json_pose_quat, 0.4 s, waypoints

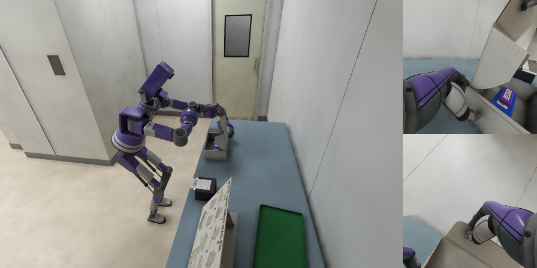R 602 86 280, 71 7 -70, 69 7 72, 0, tips 14 42 124, 19 54 126, 5 54 125, -12 54 123. L 627 146 59, -21 -72 -66, -89 42 -18, 55, tips 15 -12 124, 21 -82 125, 4 -82 125, -13 -82 121. Base. Camera 738 -1290 995, -18 82 -54, 98 18 -4
{"right": {"position": [0.602, 0.086, 0.280], "rotation": [0.261, 0.618, 0.683, 0.290], "gripper": 0.000, "thumb": [0.014, 0.042, 0.124], "index": [0.019, 0.054, 0.126], "middle": [0.005, 0.054, 0.125], "ring": [-0.012, 0.054, 0.123]}, "left": {"position": [0.627, 0.146, 0.059], "rotation": [0.298, 0.455, -0.790, 0.284], "gripper": 0.055, "thumb": [0.015, -0.012, 0.124], "index": [0.021, -0.082, 0.125], "middle": [0.004, -0.082, 0.125], "ring": [-0.013, -0.082, 0.121]}, "base": [0.000, 0.000, 0.000]}

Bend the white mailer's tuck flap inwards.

{"right": {"position": [0.594, 0.085, 0.245], "rotation": [0.340, 0.578, 0.638, 0.378], "thumb": [0.017, 0.061, 0.116], "index": [0.019, 0.039, 0.120], "middle": [0.005, 0.046, 0.123], "ring": [-0.012, 0.049, 0.121]}, "left": {"position": [0.629, 0.146, 0.058], "rotation": [0.299, 0.455, -0.789, 0.284], "thumb": [0.015, -0.011, 0.125]}}
